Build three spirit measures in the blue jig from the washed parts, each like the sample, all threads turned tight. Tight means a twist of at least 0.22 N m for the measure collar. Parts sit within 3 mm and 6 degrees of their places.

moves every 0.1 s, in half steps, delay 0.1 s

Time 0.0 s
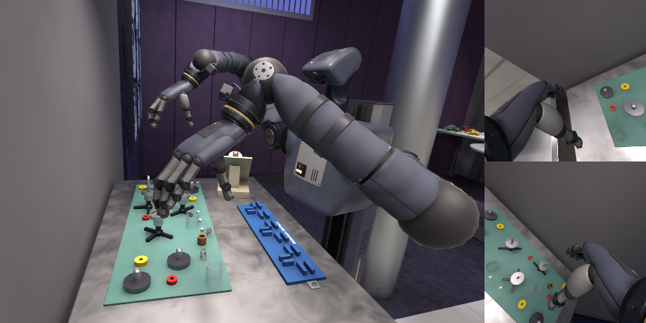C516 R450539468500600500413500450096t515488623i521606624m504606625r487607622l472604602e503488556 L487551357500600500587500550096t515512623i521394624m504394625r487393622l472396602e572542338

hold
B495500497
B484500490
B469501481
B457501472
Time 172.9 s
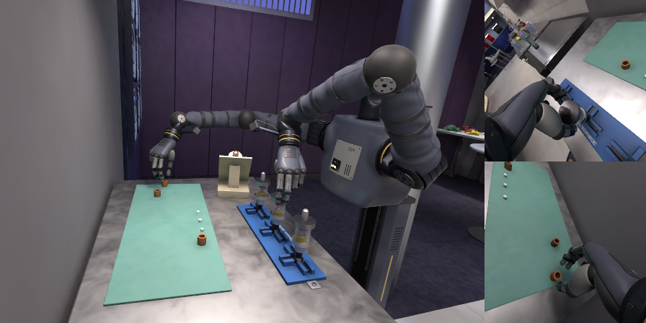C516 R434594507500600500457500410031t515524624i524570625m506569626r490540566l478539560e510544570 L534576430500600501508499600047t515486624i524424625m506425625r490460565l479461559e575491397

L500500500500560500500i499508499m500506498l501500497
L500500500500578500500t501483497i499510499m500508498r500500497
L500500500500592500500r500500497l501499498e548514433
L500500500501602502500l500500498
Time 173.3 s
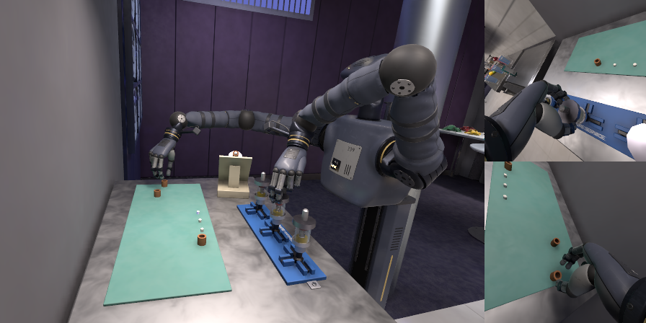C516 R434594507500600500457500410031t515524624i524570625m506569626r490540566l478539560e510544570 L534576431500600500561499580044t515484624i524424625m506425625r490460561l479461556e583493386

L500500500501606502500t500484497r500500497l500500498e572542407
L502500499500606500500l500500498
L502500499500600500500r500499497l500499498
L500500500501594502500e567562433
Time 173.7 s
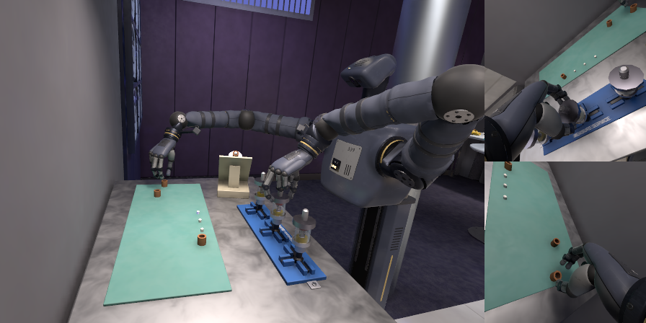C516 R434594507500600500457500410031t515524624i524570625m506569626r490540566l478539560e510544570 L534576431501600500599499512044t515484624i524424626m506425625r491460558l479460553e598505366

L500500500501588502500
L501500502501580502500r499499499l500499499
L498500501500574500500
L500500500500574500500
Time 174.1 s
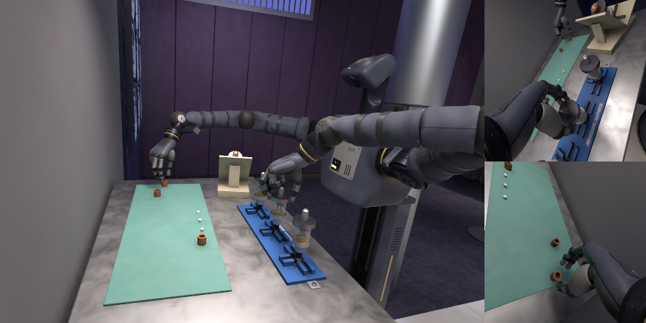C516 R434594507500600500457500410031t515524624i524570625m506569626r490540566l478539560e510544570 L534576431500600500590500457044t515484624i524424626m506425625r490459557l479459552e606513359

L500500500502574499500r500499499l500499499
L500500500500574500500
L500500500500580500500
L500500500500590500500
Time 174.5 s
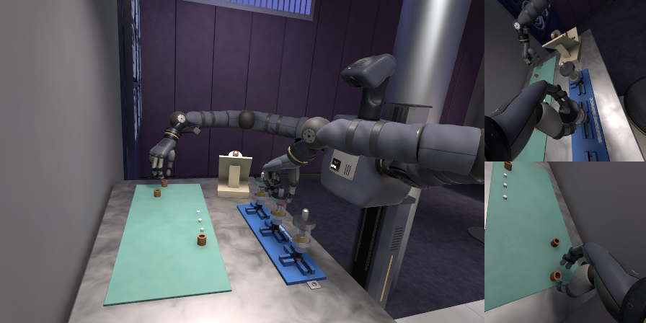C516 R434594507500600500457500410031t515524624i524570625m506569626r490540566l478539560e510544570 L534576431500600500546500411044t515484624i524424626m506425625r490458556l478458551e602525356

L500500500500596500500e436528514
L500500500500602500500
L500500500499608503500e415510538
L500500500499608503500
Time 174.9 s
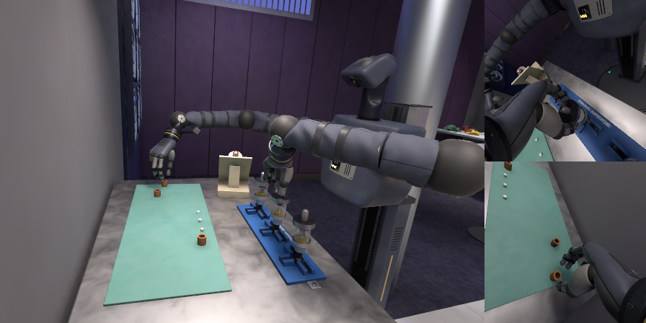C516 R434594507500600500457500410031t515524624i524570625m506569626r490540566l478539560e510544570 L534576431500600501470501404044t515484624i524424626m506425625r490458556l478458551e586530361

L501500502498604501500
L500500500499596498500e428502551
L500500500497580499500
L500500500498562501500
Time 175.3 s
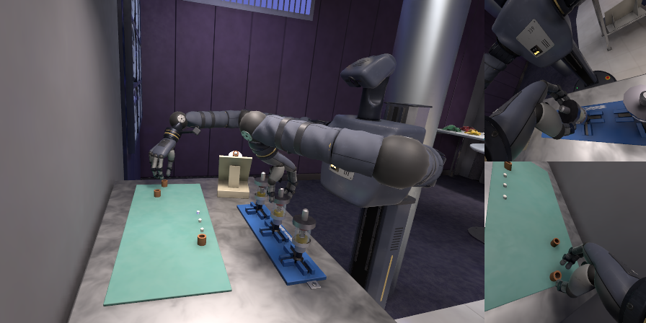C516 R434594507500600500457500410031t515524624i524570625m506569626r490540566l478539560e510544570 L534576431500600501415501448044t515484624i524424626m506425625r490458556l478458551e570531371

L502500499498540501500
L502500499498518501500
Le499494503
Lt499484497m501508498r500499500
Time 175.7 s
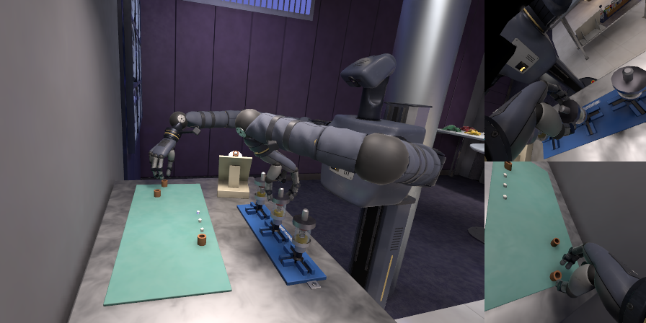C516 R434594507500600500457500410031t515524624i524570625m506569626r490540566l478539560e510544570 L534576431500600501406500465044t515484624i524424626m506425625r490458556l478458551e567532374

hold
Lt500491499i499505499m500504499
L500500500500498500500t501499500i500501500m499500500r500501500
Lt501501500i500498500m499499500
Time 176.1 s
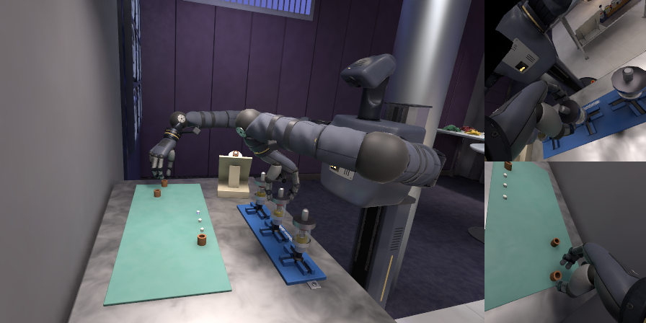C516 R434594507500600500457500410031t515524624i524570625m506569626r490540566l478539560e510544570 L534577431500600501407500464046t514485624i524424625m506425625r490457556l478458551e567531374

L500500500500498500500t501502500i500497500m500497500
L500500500500488500500t501503500i500496500m500496500
L502500499500470500500t501505500i500494500m500494500r500500502l500501501
L502498499500452500500t501504500i500496500r500501504l500502504e531494474
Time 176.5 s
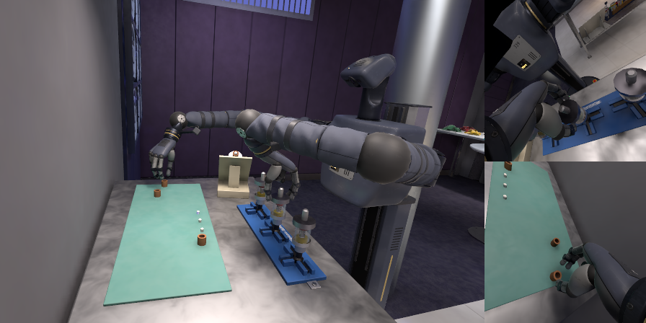C516 R434594507500600500457500410031t515524624i524570625m506569626r490540566l478539560e510544570 L534577431500600500411500454054t515489624i524419626m505420625r490458556l478458551e569532372

L502498499500432500500t500501500m501497500l501503504
L500500500500414500500t500499500r500501506l501501505
L500500500500402500500e576496448
L501498497501396502500r500501504l500500503
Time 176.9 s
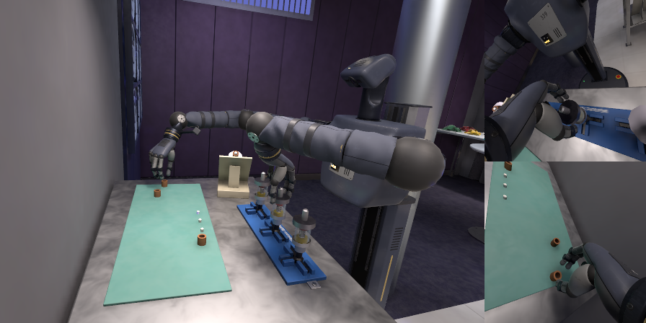C516 R434594507500600500457500410031t515524624i524570625m506569626r490540566l478539560e510544570 L534577431500600500447500415058t515490624i524417626m506417625r490459562l479461556e577531366

L502498499501392502500r500500502e591482458
L501500502503394501500r500500502l500500502
L500498500503402501500
L500498500501408502500e561460493
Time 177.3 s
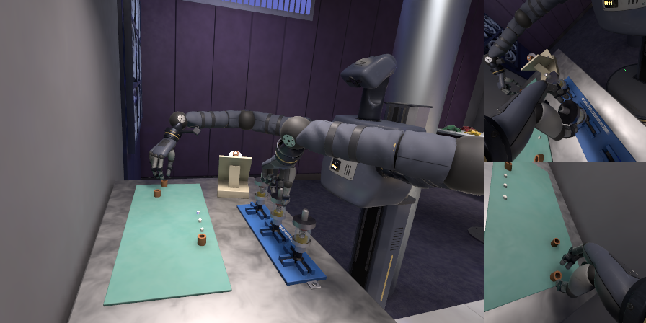C516 R434594507500600500457500410031t515524624i524570625m506569626r490540566l478539560e510544570 L534577431500600500525500403057t515489624i524417626m506417625r490460565l478461559e596528357

L500498500500416500500
L501498502500422500500e532448511
L501500502500426500500
L501500502500428500500
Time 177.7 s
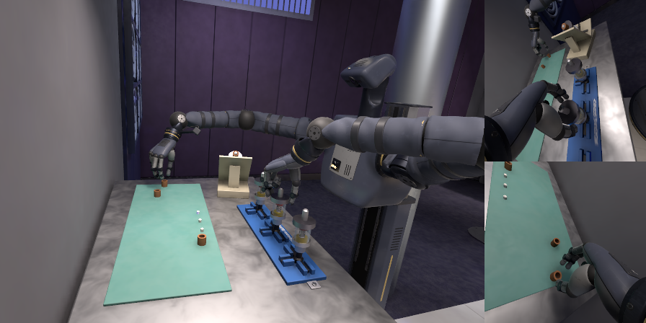C516 R434594507500600500457500410031t515524624i524570625m506569626r490540566l478539560e510544570 L534576431500600500582500442057t515489624i524417626m506417625r490460566l478460559e607516358

L500500500500428500500e488464519
L498498501500426500500
L498500501500418500500
L498500501500412500500
